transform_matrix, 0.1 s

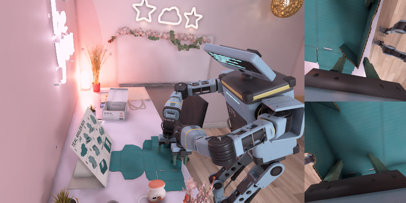R 488 -49 15, 0 0 -100, 100 2 0, 79. L 434 96 49, 0 1 -100, -100 -4 0, 50. Base. Camera 706 1017 839, -9 -91 -40, -100 8 5
right matrix: -0.021 1.000 0.003 0.488 1.000 0.021 0.001 -0.049 0.001 0.003 -1.000 0.015; gripper: 0.079
left matrix: 0.043 -0.999 0.003 0.434 -0.999 -0.043 0.006 0.096 -0.006 -0.003 -1.000 0.049; gripper: 0.050
base: 0.000 0.000 0.000

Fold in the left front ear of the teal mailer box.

right matrix: -0.014 1.000 0.012 0.486 1.000 0.014 0.002 -0.049 0.001 0.012 -1.000 0.006; gripper: 0.080
left matrix: 0.043 -0.999 0.000 0.433 -0.999 -0.043 0.007 0.078 -0.007 0.000 -1.000 0.049; gripper: 0.030
